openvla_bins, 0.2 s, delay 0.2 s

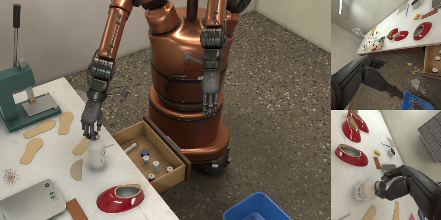R -235 75 1310, -2 75 66, -38 60 -70, 28, tips 13 18 105, 20 58 106, 5 60 105, -9 34 56. L 136 -23 1312, -2 75 67, 2 -67 75, 81, tips 13 10 103, 18 -89 104, 3 -89 105, -11 -90 102. Camera 1215, 2 -75 -67

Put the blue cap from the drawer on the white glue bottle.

128 128 128 128 127 127 64 128 127 128 128 126 128 128 128 128 128 128 128 128 128 128 128 128 128 255 128 128 128 128 128 128 128 128 128 128 128 128
